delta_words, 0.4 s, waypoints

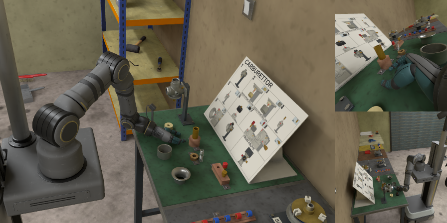R 109 893 1126, 82 40 40, 44 0 -90, 20, tips 13 17 105, 13 61 106, 5 36 62. Base. Camera 903, 4 56 82, 100 -6 0

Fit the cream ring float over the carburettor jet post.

R up 6 close 11t500507500i500490500m500500500 B500500500
